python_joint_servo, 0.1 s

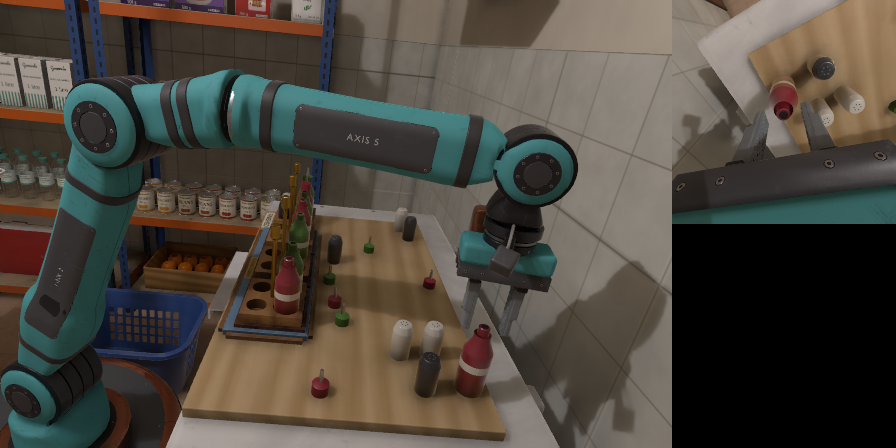R joints 12 18 74 0 88 -92, 824 -164 138, 0 0 -100, -98 18 0, 40. Camera 603 -657 472, 0 92 -39, 99 4 9
arm.servo_j([0.212, 0.315, 1.293, 0.004, 1.530, -1.603])
arm.gripper.move(0.040)

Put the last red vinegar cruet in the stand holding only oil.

arm.servo_j([0.212, 0.316, 1.302, 0.004, 1.520, -1.603])
